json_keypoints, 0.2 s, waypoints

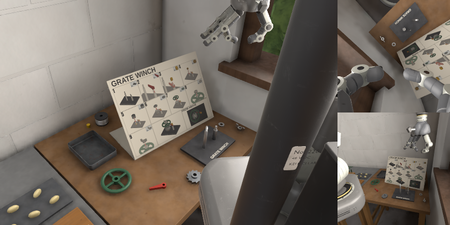R 563 -24 397, 0 0 -100, 3 100 0, 33, tips 0 -29 158, 30 122 159, 0 27 160, -30 122 159. Base. Camera -249 293 726, 80 -8 -60, -8 -100 2
{"arm": {"points": [563.1, -23.5, 516.6, 562.3, -49.8, 396.6, 563.9, 2.8, 396.6], "thumb": [0.0, -29.1, 158.2], "index": [30.3, 122.2, 159.2], "middle": [0.0, 26.8, 160.2], "ring": [-30.3, 122.2, 159.2]}, "base": [0.0, 0.0, 0.000]}

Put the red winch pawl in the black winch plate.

{"arm": {"points": [548.6, -8.1, 498.5, 545.1, -35.1, 378.5, 552.0, 18.9, 378.5], "thumb": [0.0, -29.9, 158.2], "index": [30.3, 125.5, 156.0], "middle": [0.0, 27.9, 160.5], "ring": [-30.3, 125.5, 156.0]}, "base": [0.1, 0.0, 0.000]}
